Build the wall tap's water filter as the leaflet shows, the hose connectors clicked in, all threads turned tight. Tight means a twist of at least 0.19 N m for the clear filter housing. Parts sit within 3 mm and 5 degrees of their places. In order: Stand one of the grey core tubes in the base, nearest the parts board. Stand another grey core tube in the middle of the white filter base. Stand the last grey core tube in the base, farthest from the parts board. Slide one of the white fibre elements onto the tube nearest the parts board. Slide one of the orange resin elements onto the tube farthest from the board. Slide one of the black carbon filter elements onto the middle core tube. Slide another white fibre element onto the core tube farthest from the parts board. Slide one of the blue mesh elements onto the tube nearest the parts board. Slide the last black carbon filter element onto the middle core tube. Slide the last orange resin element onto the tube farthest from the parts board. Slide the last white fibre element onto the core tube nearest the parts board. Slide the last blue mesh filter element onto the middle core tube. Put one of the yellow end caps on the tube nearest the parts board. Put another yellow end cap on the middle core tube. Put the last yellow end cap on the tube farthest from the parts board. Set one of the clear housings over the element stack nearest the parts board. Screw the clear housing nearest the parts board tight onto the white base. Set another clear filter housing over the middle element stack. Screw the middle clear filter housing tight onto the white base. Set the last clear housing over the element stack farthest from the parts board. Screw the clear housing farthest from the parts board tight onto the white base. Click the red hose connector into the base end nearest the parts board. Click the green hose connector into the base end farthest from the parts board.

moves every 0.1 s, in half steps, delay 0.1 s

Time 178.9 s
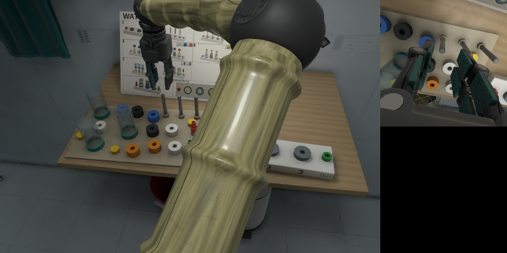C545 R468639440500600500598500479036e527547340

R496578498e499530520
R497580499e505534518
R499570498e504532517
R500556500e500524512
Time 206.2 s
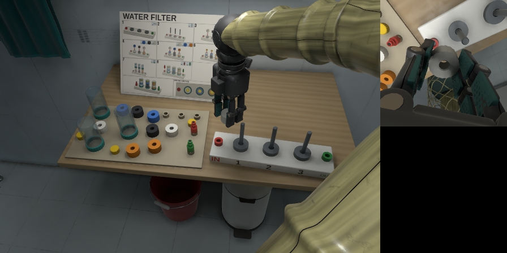C545 R521636399499600500558500419039e561532294

R526510500500496500500e512510492
R507504500501498497500e502502499
hold
hold
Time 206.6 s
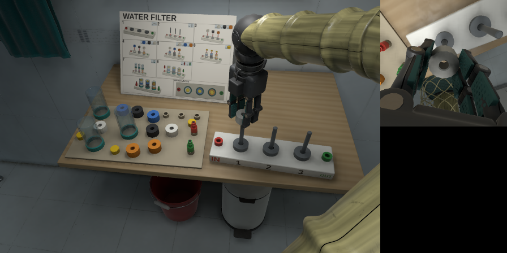C545 R529637399500600500562501421039e565535292

hold
hold
R499508498
R498516497
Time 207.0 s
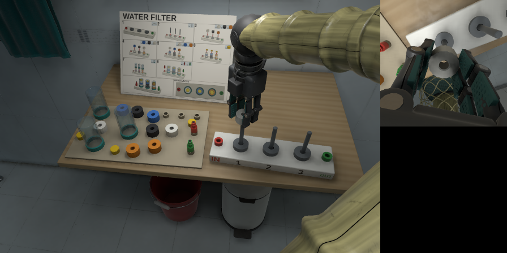C545 R529637399500600500562500421039e564535292

R499524498
R500530500
R500548500
R500564500e508526523
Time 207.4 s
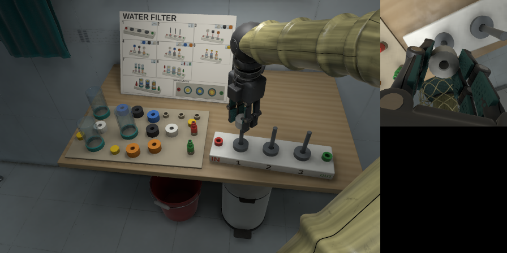C545 R529642398500600500562500421039e564536294

R500570500e511530524
R500568500e505526523
R499550498
R496530498
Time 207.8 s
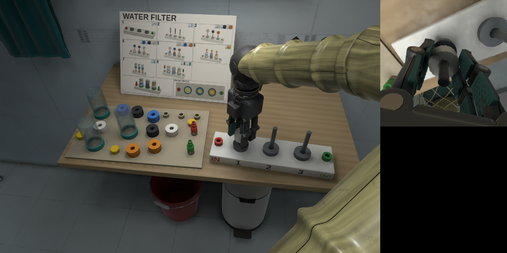C545 R529658398500600500562500421039e566542300

R499512498
hold
R500502500
hold
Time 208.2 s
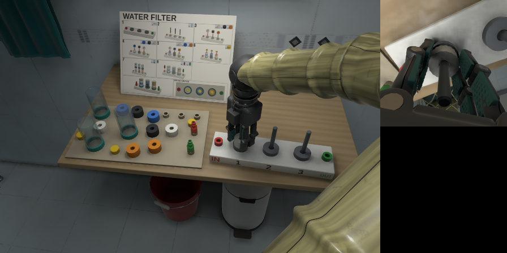C545 R529661398500600500562500421039e566542300

hold
hold
hold
hold
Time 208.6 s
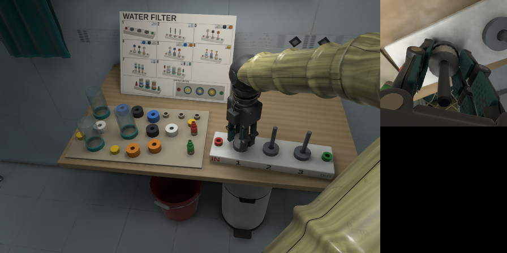C545 R529661398500600500562500421039e566542300

hold
hold
hold
hold
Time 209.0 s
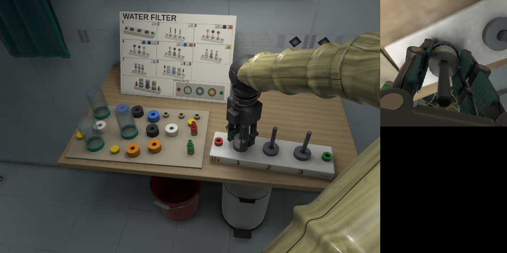C545 R529661398500600500562500421039e566542300

hold
hold
hold
hold
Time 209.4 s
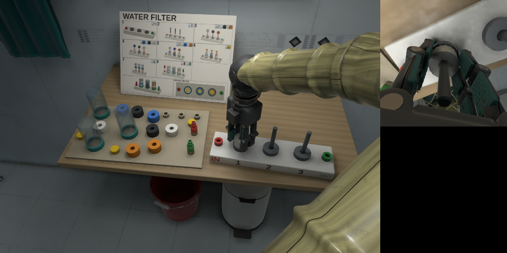C545 R529661398500600500562500421039e566542300

hold
R500502500500500500519
hold
hold
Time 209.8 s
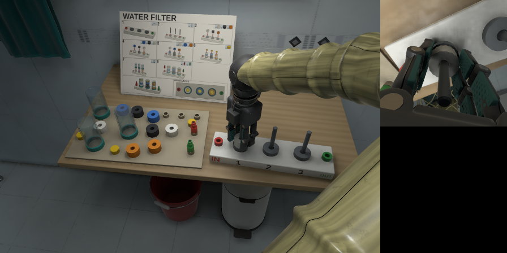C545 R529661398500600500562500421042e566543301

hold
R498488501
R498464501500502500500
R497438499500506500500e499478477
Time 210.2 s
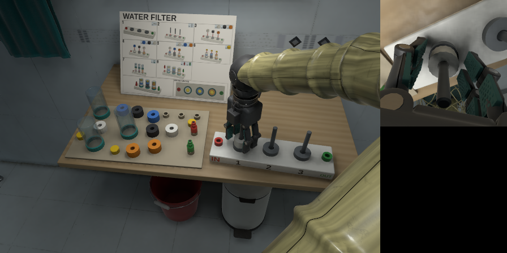C545 R529659398500600500562500421058e565541299

R494416499500508500500e496470469
R482410502500510500500e486464475
R457414504500512500500e471458488
R432438506500512500500e459458507
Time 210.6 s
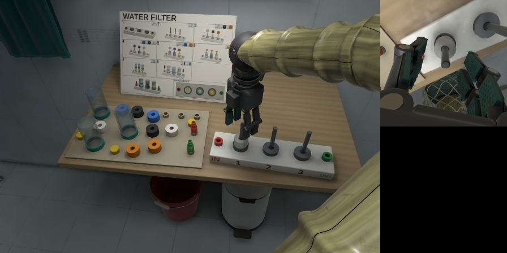C545 R526641398500600501556501417058e562533294

R407478508500514500500e450468530
R398514509500516500500e445478548
R400536508498516501500e442486554
R400542508498516501500e442490557
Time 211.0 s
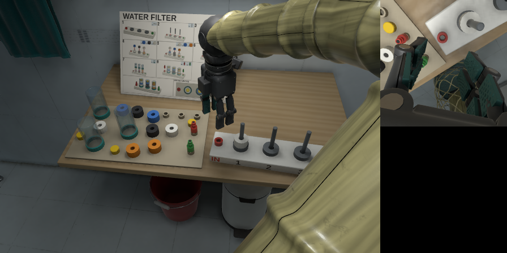C545 R509638400500600501548500412058e553528300

R399542506500516500500e440492558
R401542505500516500500e436492556
R402544507501516502500e432496556
R405546507501516502500e431500555
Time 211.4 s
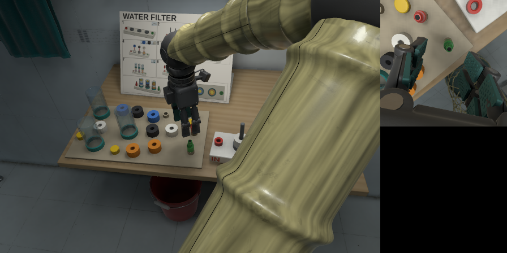C545 R484648401500600500535500406058e535526316

R411544506500514500500e432502554
R422544505500512500500e438506548
R441542505501510502500e451510539
R463532502501506502500e471510526
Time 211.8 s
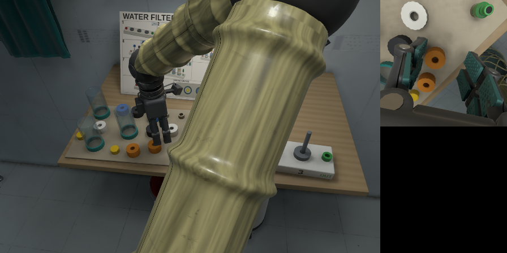C545 R466659402501600500525500403058e521527327

R487514502e490504511
Re501502502
hold
hold
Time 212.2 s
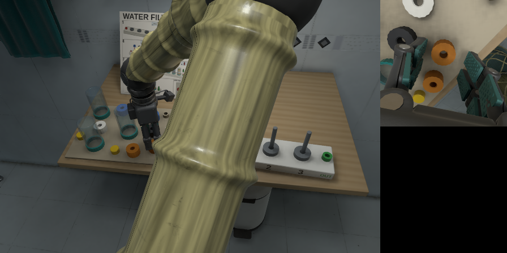C545 R463662402500600500523500403058e519528328

R500516500500502500500
R499532498
R498538501
R500534500e498516516
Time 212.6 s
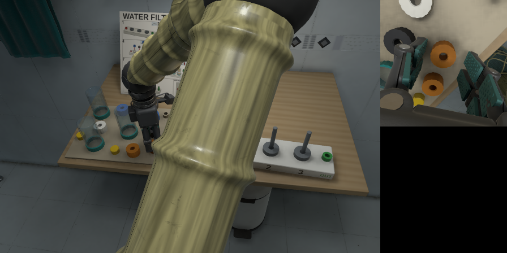C545 R463666402500600500522500403058e518530331

R500524500e502512511
R500514500
hold
hold
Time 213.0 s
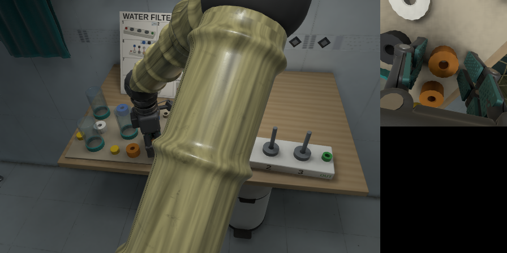C545 R463671403500600500522500403058e518532333

R499500498500500500478
hold
hold
hold
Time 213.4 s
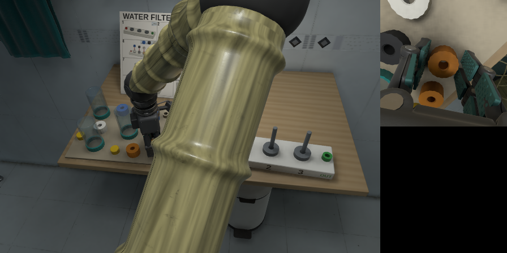C545 R463671402500600500522500403037e518532333

R500494500
R500474500500498500500
R503448501e514478474
R511424498502496499500e528472458
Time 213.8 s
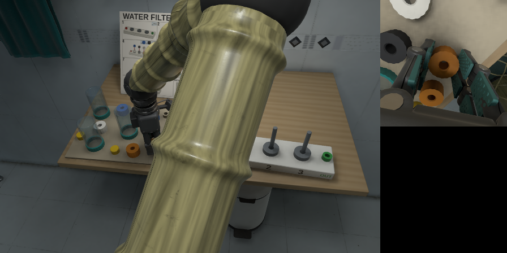C545 R463669403500600500523500403037e518530332

R526410495502492499500
R548414493500490500500
R568424491498490501500e563482440
R586444489498490501500e573496443
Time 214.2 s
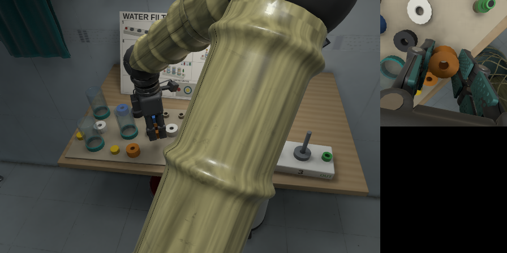C545 R470649401500600501529501404037e529523317

R601462489500490500500e574504442
R606476486500490500500e571510444
R606482486500490500500e568514446
R606486486499488498500e564516449
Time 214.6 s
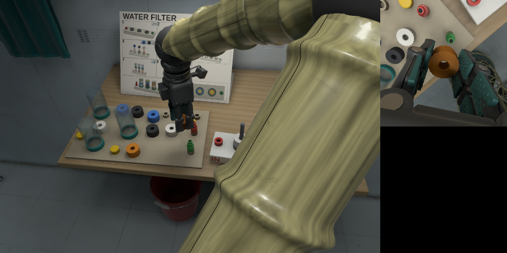C545 R492641399499600501536501407037e546525304

R607488485499488498500e563518450
R606486486499490498500e557518448
R606486486500490500500e554522448
R606484486500490500500e553524449
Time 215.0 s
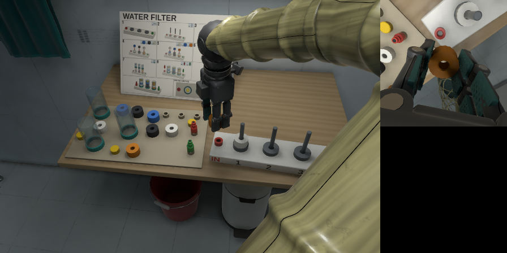C545 R516638396499600501544501410037e560530293

R606484486501490497500e547522451
R608486487501488497500e543524453
R606486486499488498500e541526457
R606486486499490498500e539526458
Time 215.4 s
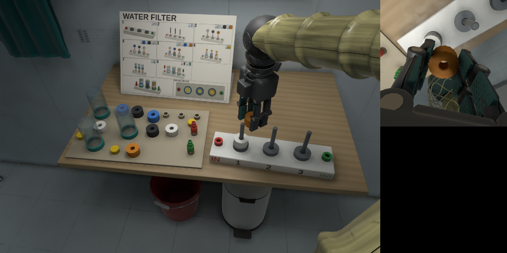C545 R540634393499600501552501415037e570535282

R606488486500490500500e536526460
R604496487500490500500e533528467
R595504488499490498500e529528474
R568520491499492498500e522526486
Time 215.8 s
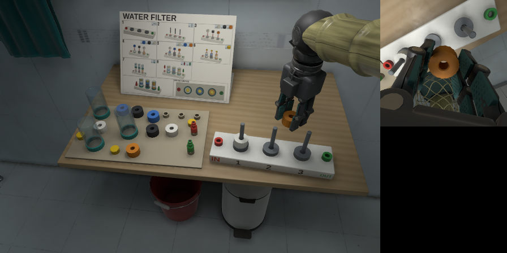C545 R564632390499600501559501419037e578542274

R542532494499494498500e516522495
R518522498
R503506501
R497498499
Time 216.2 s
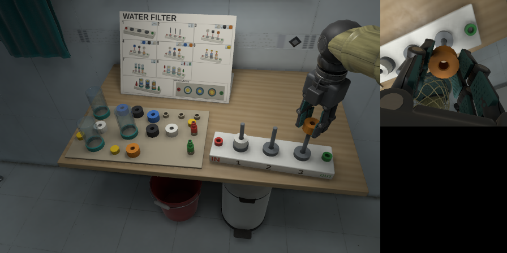C545 R572637389499600500562501421037e580545273

hold
R498500501502500499500
R498500501
R497502499
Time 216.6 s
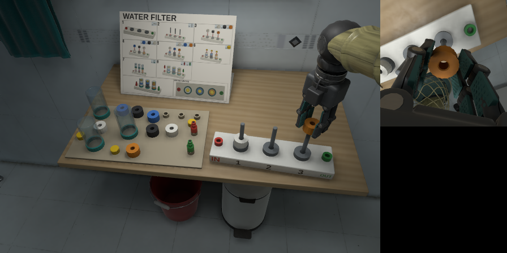C545 R572637389500600501562501421037e580545273

R498510501
R498520501
R498526501
R500538500
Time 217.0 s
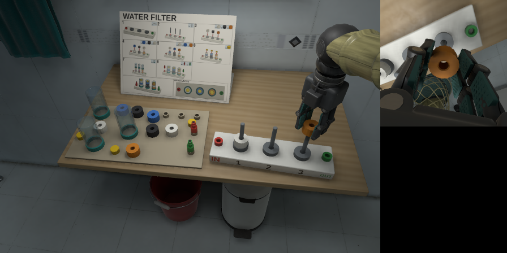C545 R572640389500600501562501421037e581546274

R500554500e509522513
R498566501e510526515
R499570498e508526519
R499558498e505520516
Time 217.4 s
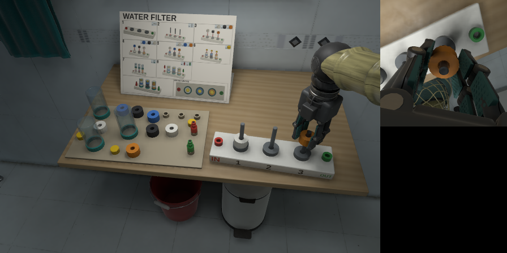C545 R572651389500600501562501421037e582550277

R497538499e505516511
R497518499
R497508499
hold
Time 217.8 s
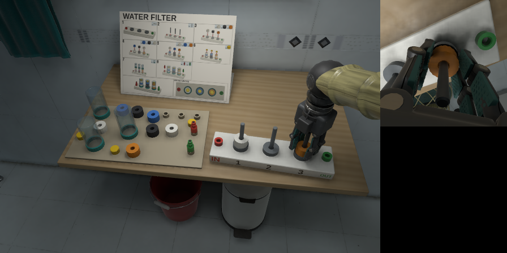C545 R572660389500600501562501421037e583553279

hold
hold
hold
hold
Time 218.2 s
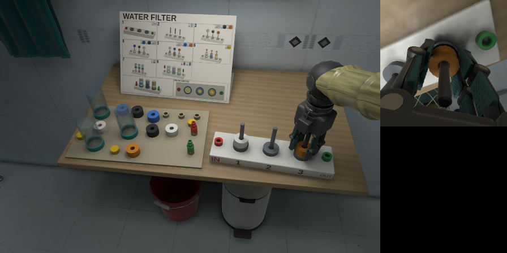C545 R572660389500600501562501421037e583553279

R500502500500500500518
hold
hold
hold
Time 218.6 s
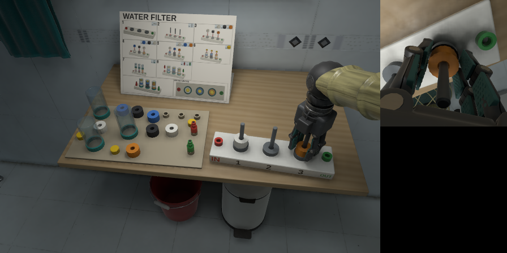C545 R572661389500600501562501421056e583553279

R497490499
R497468499
R498444501500502500500
R496424501500504500500e491474482
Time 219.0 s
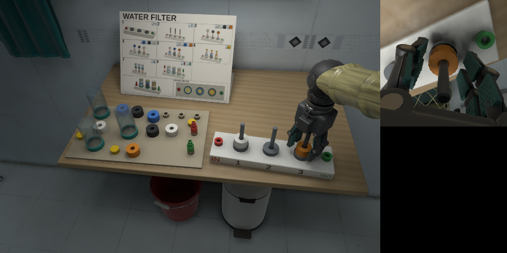C545 R572657389500600501562501421055e582550278

R488410503500506500494e488470482
R469406508500508500500e480462491
R449416514498508501500e473458506
R424444523497508499500e466462522
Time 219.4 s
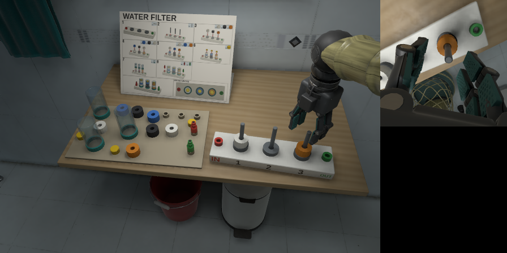C545 R568637390500600502557501418056e578542275

R408472527499508498500e464466536
R400494529500510500500e462470544
R400506529501510502500e461476549
R400514527501508502500e459480551
